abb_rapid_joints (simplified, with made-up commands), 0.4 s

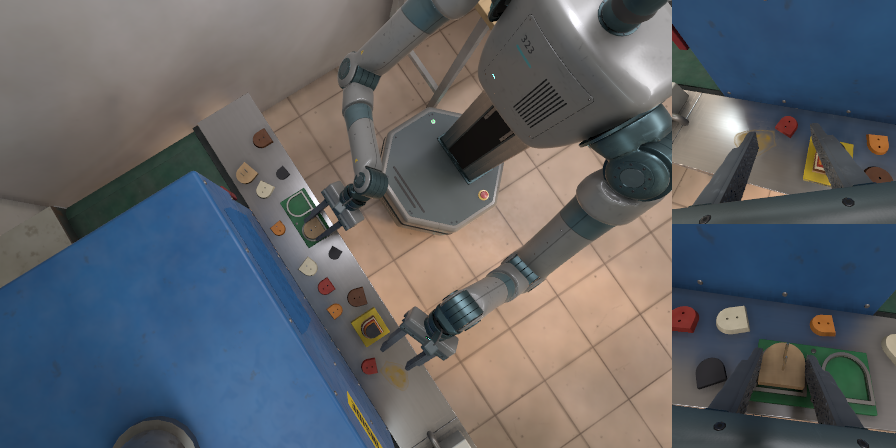R joints 30 15 -58 106 -5 -86 60, 635 -30 44, 70 0 -72, 0 -100 -1, 55. L joints 16 20 -3 123 3 -98 27, 632 380 162, 64 24 -73, 35 -94 0, 68. Torso joints 727. Base. Camera 640 79 1143, -6 -8 -100, -84 54 1
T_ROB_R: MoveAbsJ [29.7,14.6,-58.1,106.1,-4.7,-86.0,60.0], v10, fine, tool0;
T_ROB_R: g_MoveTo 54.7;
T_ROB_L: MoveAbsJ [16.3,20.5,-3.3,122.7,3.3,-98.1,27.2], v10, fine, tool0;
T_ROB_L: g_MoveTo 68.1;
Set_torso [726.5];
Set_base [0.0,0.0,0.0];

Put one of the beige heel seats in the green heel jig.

T_ROB_R: MoveAbsJ [29.1,14.6,-58.4,105.0,-5.4,-84.6,60.3], v30, fine, tool0;
T_ROB_R: g_MoveTo 44.8;
Set_base [0.0,0.1,0.0];
